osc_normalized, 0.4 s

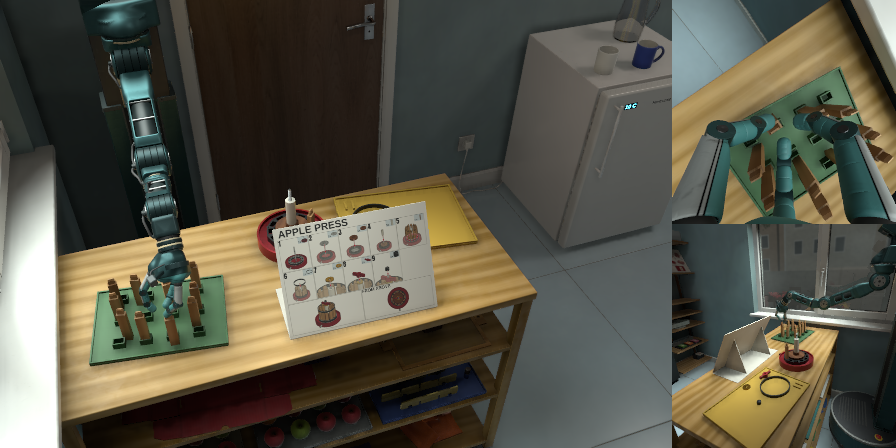R 752 -81 148, 17 -35 -92, -92 -40 -1, 26, tips 0 -21 152, 18 11 152, -19 11 153. Base. Camera 1909 -59 1344, -71 26 -65, 35 94 -1

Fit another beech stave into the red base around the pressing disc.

[-0.003, 0.004, -0.065, -0.001, -0.003, 0.004, 0.65, 0.000, 0.000, 0.000, 0.000, 0.000, 0.000, 0.000, 0.000, 0.000, 0.000, 0.000, 0.000]
